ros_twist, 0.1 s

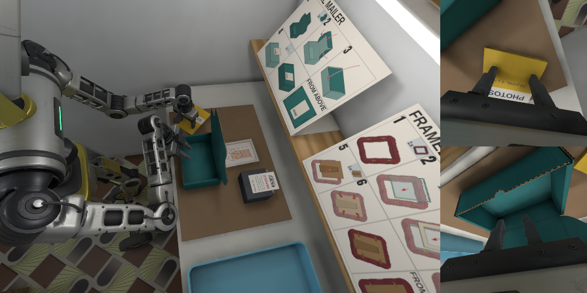R 411 -42 124, 50 -22 -84, 41 91 0, 34. L 467 160 32, 4 2 -100, -57 82 0, 63. Base. Camera 331 -406 865, 25 41 -88, 93 -36 10

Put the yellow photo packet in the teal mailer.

right_twist: {linear: {x: 0.000, y: 0.000, z: 0.000}, angular: {x: 0.00, y: 0.00, z: 0.00}}
right_gripper: {position: 0.034}
left_twist: {linear: {x: -0.069, y: -0.014, z: 0.000}, angular: {x: 0.00, y: 0.02, z: 0.40}}
left_gripper: {position: 0.063}
cmd_vel: {linear: {x: 0.000, y: 0.000}, angular: {z: 0.00}}
